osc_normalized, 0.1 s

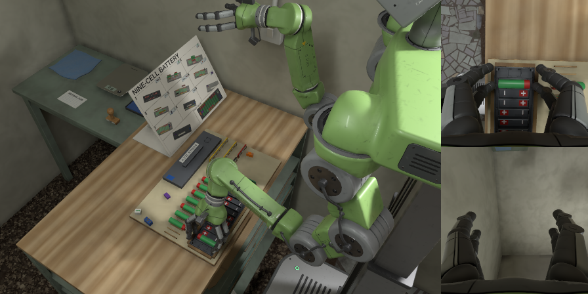R 612 -181 550, 98 0 -18, 0 100 0, 126, tips 18 -74 147, 18 74 147, -18 74 147, -18 -74 147. L 394 248 50, 0 42 -91, 100 0 1, 71, tips 18 44 146, 18 -43 146, -18 -43 146, -18 43 146. Base. Camera 51 703 1120, 35 -57 -75, -85 -52 0

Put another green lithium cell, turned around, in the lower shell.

[0.000, 0.000, 0.000, 0.000, 0.000, 0.000, -1.00, 0.000, 0.000, 0.000, 0.000, 0.000, 0.000, 0.000, 0.000, 0.000, 0.000, 0.000, 0.000, 0.020, 0.006, 0.038, 0.000, 0.000, 0.000, -0.21, 0.000, 0.006, 0.000, 0.000, -0.006, 0.000, 0.000, 0.000, 0.000, 0.000, 0.000, 0.000, 0.000, 0.000, 0.000]
